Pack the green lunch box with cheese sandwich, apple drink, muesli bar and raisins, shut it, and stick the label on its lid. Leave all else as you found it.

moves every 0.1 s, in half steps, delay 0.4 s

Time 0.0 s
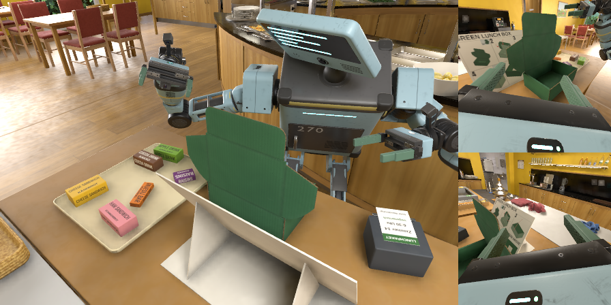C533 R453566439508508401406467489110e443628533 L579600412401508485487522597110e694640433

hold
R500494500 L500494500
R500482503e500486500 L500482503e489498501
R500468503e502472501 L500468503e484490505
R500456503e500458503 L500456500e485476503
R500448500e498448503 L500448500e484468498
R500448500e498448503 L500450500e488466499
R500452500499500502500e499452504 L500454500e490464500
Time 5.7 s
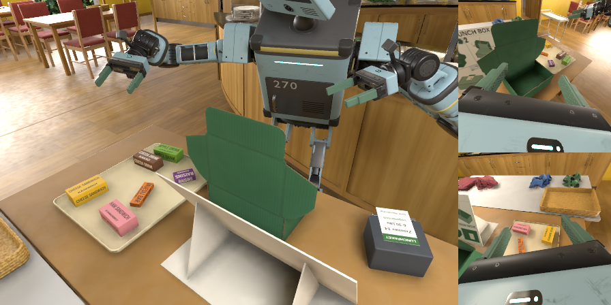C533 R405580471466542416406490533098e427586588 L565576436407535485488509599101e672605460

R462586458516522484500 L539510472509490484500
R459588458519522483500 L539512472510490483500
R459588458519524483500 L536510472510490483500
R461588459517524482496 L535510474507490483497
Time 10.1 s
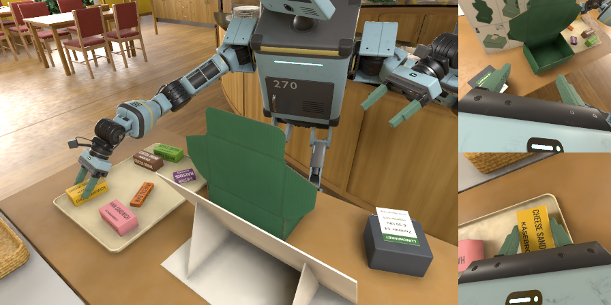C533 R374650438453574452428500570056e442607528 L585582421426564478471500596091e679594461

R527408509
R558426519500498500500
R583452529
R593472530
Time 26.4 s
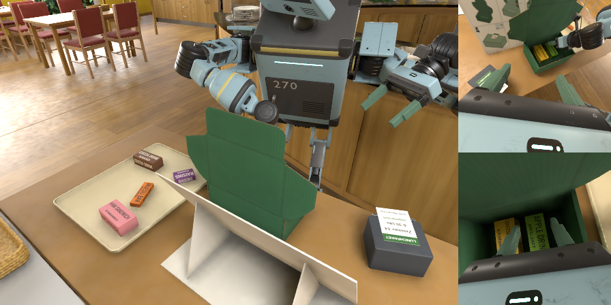C533 R499632427463578450420500560060e463561499 L585582421427564478471500596091e678594460

R422488552491478504500e418496599
R416494546491480504500e428504602
R411500539493484505500
R406508527494486503500
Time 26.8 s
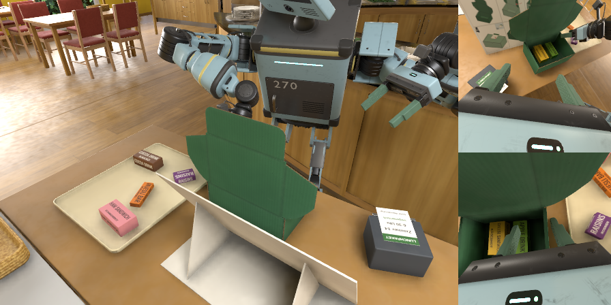C533 R485624438469573440412501547060e446555516 L585582421427564478471500596091e678594461

R403512516494486503500
R401516508495488504500e467538582
R402520502496492502503e474542570
R401522496496494502500e483534555
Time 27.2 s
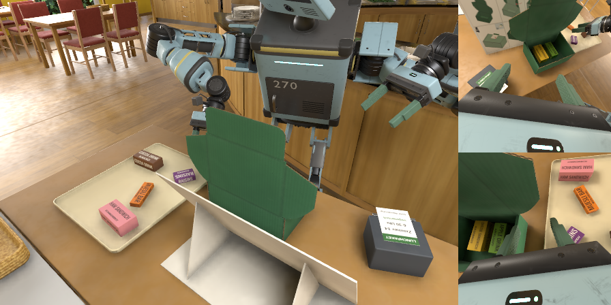C533 R466624447475569432406501535060e432558538 L585582421427564478471500596091e678594461

R402522495496494502500e487522543
R405526497497492501500
R412520496497492501500
R430514497e497520521
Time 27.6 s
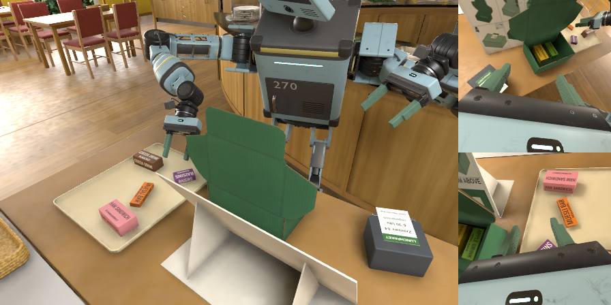C533 R445627447479566428404500528063e426566553 L585581421427564478471500596091e678594461

R450512499497498501500e498518512
R472506500
hold
hold
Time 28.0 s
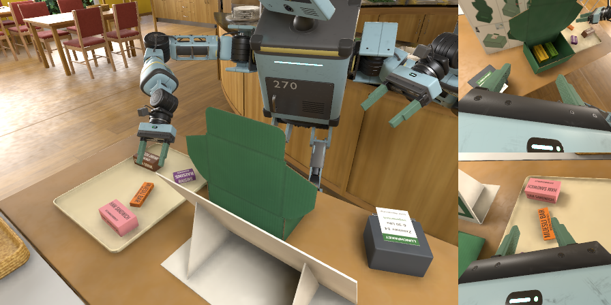C533 R427632447483565426403500523063e425570559 L585582421427564478471500596091e678594461

hold
hold
hold
R503500499
hold
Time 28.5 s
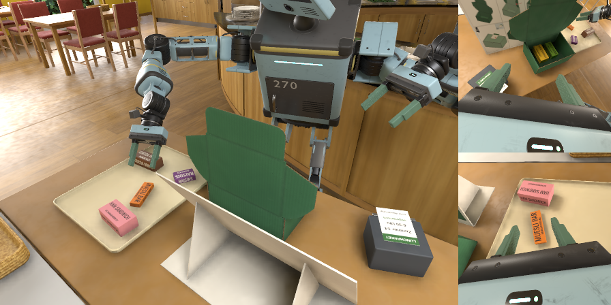C533 R423633447483564425403500523063e425571560 L585582421427564478471500596091e679594461

R501500498
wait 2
R497520489500500500497
R493538475
R489554466502500501497
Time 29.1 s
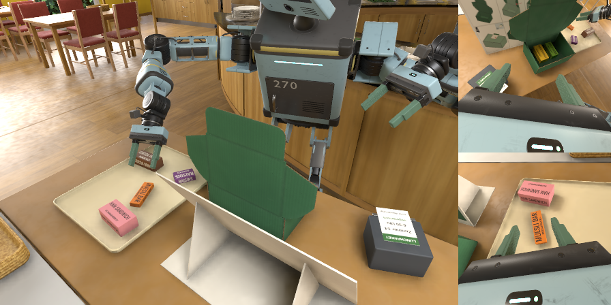C533 R424633446483564425403500523063e425571559 L585582421427564478471500596091e679594461

R490558462
R490556465500500500497
R492548470e511518456
R493540475500500500497e511514460
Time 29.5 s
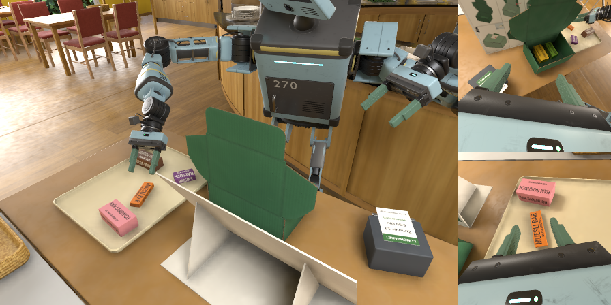C533 R422640442483564425403500522057e425573554 L585582421427564478471500596091e679594461

R495532476e510518471
R496522486500500500497
R499510495
R499498497500500500497
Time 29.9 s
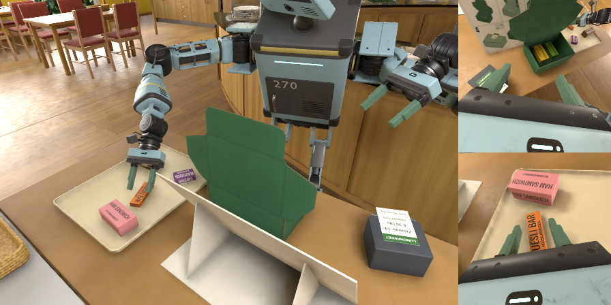C533 R421651435483564425403500522051e428578544 L585582421427564478471500596091e678594461

R500500500
R500500500500500500497
hold
R500500500500500500497
